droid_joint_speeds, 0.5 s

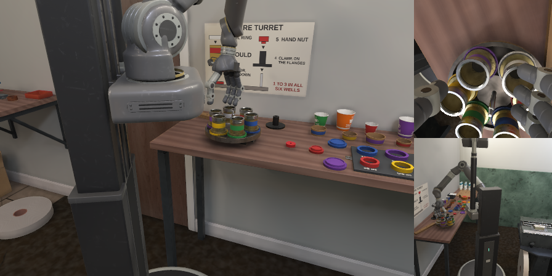R joints -30 43 38 108 -42 57 33, 274 425 156, -15 -11 -98, 81 56 -19, 86, tips 0 -58 176, 30 52 178, 0 51 178, -30 52 178. Torso joints 890. Base. Camera 115 -693 458, 8 92 -39, 100 -9 -1

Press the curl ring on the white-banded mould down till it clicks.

[-0.01, 0.01, 0.00, -0.02, 0.00, 0.02, 0.00, 0.47, 0.000, 0.009, -0.002, 0.000, -0.001, 0.000, 0.000, 0.000, 0.000, 0.000, -0.001, 0.000, 0.000, 0.000, 0.000, 0.000]
